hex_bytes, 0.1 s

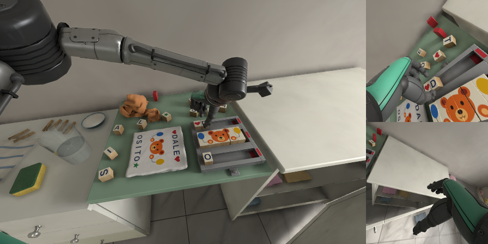R 452 64 32, 0 100 0, 24 0 97, 96, tips 15 -12 123, 21 106 124, 4 106 125, -13 107 122, -28 104 102. L 49 324 344, -20 98 -2, 14 0 -99, 23, tips 15 -20 124, 15 -73 126, 7 -43 68, -10 -42 59, -21 -40 54. Base. Head 15 28. Camera 376, -5 70 72, 100 7 0

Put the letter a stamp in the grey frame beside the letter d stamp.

8008008008008008000008008008008008008008008008008008008008008008007137DA7FE80D7E5829C32800800800800800800800800800800800800800800800800800800800800
